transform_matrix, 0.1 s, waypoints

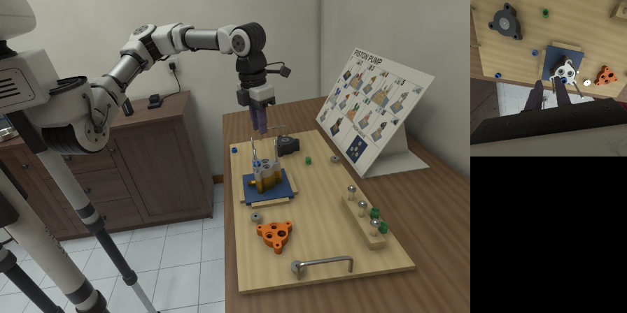R 662 -74 187, 0 0 -100, 4 -100 0, 23. Base. Camera 377 -665 504, 27 81 -52, 90 -41 -17
matrix: 0.999 0.039 0.000 0.662 0.039 -0.999 -0.003 -0.074 0.000 0.003 -1.000 0.187; gripper: 0.023
base: 0.000 0.000 0.000

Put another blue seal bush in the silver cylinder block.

matrix: 0.968 0.250 0.002 0.684 0.250 -0.968 -0.003 -0.054 0.001 0.004 -1.000 0.168; gripper: 0.034
base: 0.001 0.000 0.000
